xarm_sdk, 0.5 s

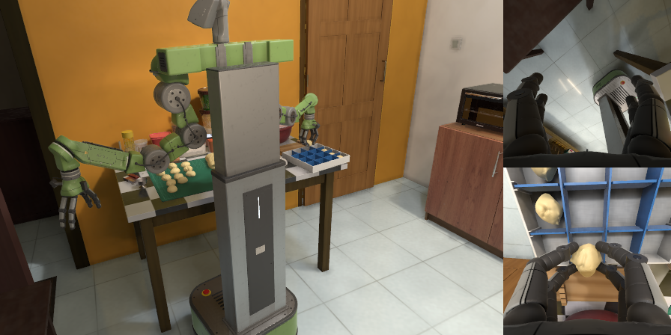R 300 -701 75, 0 0 -100, 4 100 0, 24, tips 19 -20 146, 18 20 146, -18 20 147, -18 -20 146. L 103 587 138, 0 0 -100, 69 -72 0, 126, tips 18 74 147, 18 -74 147, -18 -74 147, -18 74 147. Base. Camera -1162 665 754, 77 -50 -39, -56 -83 -4
right.set_servo_cartesian([300.1, -700.5, 75.1, -180.0, 0.1, 177.5])
right.set_gripper_position(162)
right.move_thumb(18.5, -19.7, 146.5)
right.move_index(18.4, 20.3, 146.4)
right.move_middle(-18.4, 20.0, 146.8)
right.move_ring(-18.4, -20.5, 146.4)
left.set_servo_cartesian([102.9, 587.1, 138.4, -179.8, 0.0, 43.8])
left.set_gripper_position(850)
left.move_thumb(18.4, 74.0, 146.6)
left.move_index(18.4, -74.1, 146.5)
left.move_middle(-18.4, -74.1, 146.5)
left.move_ring(-18.4, 74.1, 146.5)
base.move(0.0, 0.0, 0.0)

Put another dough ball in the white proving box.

right.set_servo_cartesian([298.3, -700.0, 57.0, -179.9, 0.1, 177.5])
right.set_gripper_position(150)
right.move_thumb(18.5, -19.8, 146.5)
right.move_index(18.4, 19.1, 146.2)
right.move_middle(-18.4, 18.9, 146.1)
right.move_ring(-18.4, -18.8, 145.7)
left.set_servo_cartesian([102.9, 587.0, 138.5, -179.8, -0.1, 43.8])
base.move(0.1, 0.0, 0.0)
